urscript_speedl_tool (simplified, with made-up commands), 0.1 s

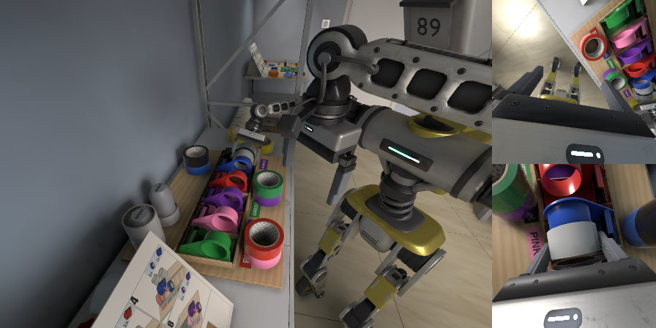R -7 529 752, -30 80 -52, -95 -25 17, 85. L 118 262 315, 0 100 0, -50 0 87, 110. Base. Camera 605, 0 59 80, 100 -1 0

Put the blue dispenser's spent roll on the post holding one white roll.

right: speedl(in_tool([0.034, 0.016, -0.050, 0.00, 0.00, 0.00]), a=5)
right: rq_move(93)
left: speedl(in_tool([0.000, 0.000, 0.000, 0.00, 0.00, 0.00]), a=5)
left: rq_move(0)
set_base([0.000, 0.000, 0.00])
